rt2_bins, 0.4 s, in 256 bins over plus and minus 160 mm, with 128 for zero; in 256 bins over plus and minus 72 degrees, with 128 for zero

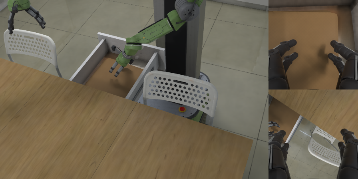R 540 -494 1038, 12 9 -99, 57 -82 0, 126, tips 18 -74 147, 18 74 147, -18 74 147, -18 -74 147. L 288 -207 643, -3 -50 -87, -100 7 0, 80, tips 18 49 147, 18 -48 147, -18 -48 147, -18 48 147. Camera 1365 556 1904, -57 -36 -74, -44 89 -9

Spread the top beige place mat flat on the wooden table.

0 127 129 129 128 128 128 0 128 128 128 128 128 128 128 128 128 128 128 128 128 128 128 128 128 128 93 128 128 128 128 128 128 128 128 128 128 128 128
